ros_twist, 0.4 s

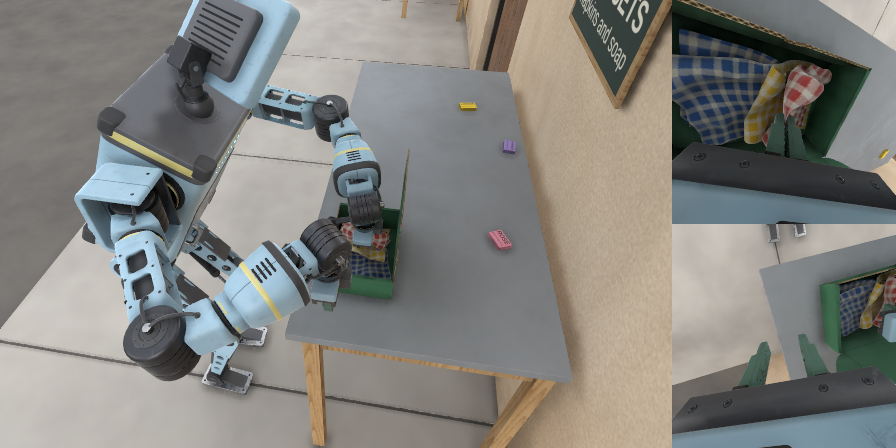R 485 -290 188, 0 18 -98, -1 98 18, 40. L 524 0 78, -1 43 -91, -2 90 43, 2. Base. Camera 601 -836 973, -13 69 -71, 98 18 0

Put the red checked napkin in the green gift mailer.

right_twist: {linear: {x: 0.000, y: 0.000, z: 0.000}, angular: {x: 0.00, y: 0.00, z: 0.00}}
right_gripper: {position: 0.040}
left_twist: {linear: {x: 0.001, y: -0.030, z: -0.031}, angular: {x: 0.05, y: 0.01, z: 0.00}}
left_gripper: {position: 0.000}
cmd_vel: {linear: {x: 0.000, y: 0.000}, angular: {z: 0.000}}
